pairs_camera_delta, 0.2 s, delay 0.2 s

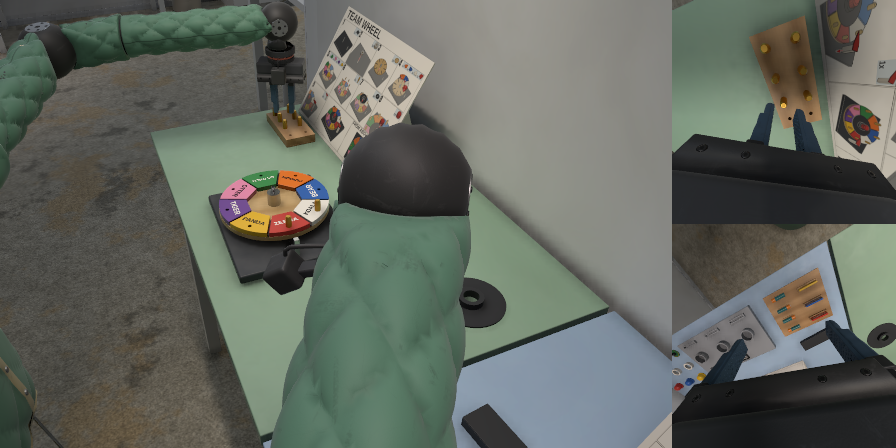R 46 145 504, 1 80 60, -15 -59 79, 110. L -129 -289 1428, 1 80 60, 99 7 -10, 28. Base. Camera 706, -1 -80 -60

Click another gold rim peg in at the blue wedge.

R: position x=+0 y=+0 z=+0 | L: position x=+0 y=+16 z=+12 | base forward=+0 left=+0 turn_left=+0.0
